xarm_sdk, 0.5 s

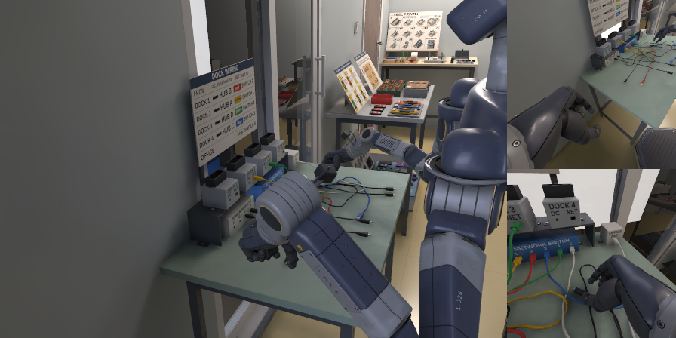R 539 -578 48, 34 47 -82, 81 -58 0, 9, tips 15 30 124, 15 64 126, 6 43 74, -10 40 66, -21 39 59. L 364 300 273, -16 -34 -93, -91 42 0, 14, tips 15 -26 124, 16 -68 126, 6 -43 74, -10 -41 66, -21 -39 59. Base. Camera 119 891 714, 41 -83 -38, -90 -42 -6
right.set_servo_cartesian([538.5, -578.4, 48.2, 179.9, -35.3, 54.6])
right.set_gripper_position(83)
right.move_thumb(14.8, 29.6, 124.2)
right.move_index(15.0, 64.5, 125.8)
right.move_middle(6.2, 43.4, 73.9)
right.move_ring(-9.9, 40.2, 65.9)
right.move_little(-21.1, 39.5, 59.3)
left.set_servo_cartesian([364.2, 300.0, 273.5, -179.9, -22.0, -114.9])
left.set_gripper_position(125)
left.move_thumb(14.5, -26.5, 124.2)
left.move_index(15.5, -67.9, 125.8)
left.move_middle(6.0, -43.3, 74.3)
left.move_ring(-9.7, -40.6, 65.6)
left.move_little(-21.0, -39.4, 59.3)
base.move(0.0, 0.0, 0.0)

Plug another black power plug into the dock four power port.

right.set_servo_cartesian([540.5, -575.4, 37.0, 180.1, -35.2, 55.0])
right.move_thumb(14.9, 29.7, 124.2)
right.move_index(14.8, 64.9, 125.9)
right.move_middle(6.1, 43.5, 73.6)
right.move_ring(-9.9, 40.1, 65.8)
right.move_little(-20.8, 39.5, 59.4)
left.set_servo_cartesian([363.7, 300.2, 273.6, -179.8, -22.0, -114.9])
left.move_thumb(14.7, -26.8, 124.2)
left.move_index(15.4, -68.1, 125.8)
left.move_middle(5.9, -43.5, 74.0)
left.move_ring(-9.7, -40.6, 65.5)
left.move_little(-20.8, -39.4, 59.4)
base.move(0.1, 0.0, 0.0)
